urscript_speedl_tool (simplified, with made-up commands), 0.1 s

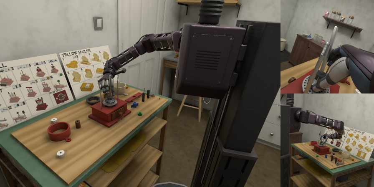R -141 373 769, 19 79 -59, -30 -52 -80, 54, tips 14 -6 105, 18 62 105, 3 60 105, -8 34 56, -17 33 50. Base. Camera 523, 2 43 90, 100 -5 0

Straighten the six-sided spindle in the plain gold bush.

speedl(in_tool([0.056, 0.089, -0.140, 0.00, 0.00, 0.00]), a=5)
rq_move(76)
set_thumb([0.000, 0.000, 0.000])
set_index([0.000, 0.000, 0.000])
set_middle([0.000, 0.000, 0.000])
set_ring([0.000, 0.000, 0.000])
set_little([0.000, 0.000, 0.000])
set_base([0.000, 0.000, 0.00])
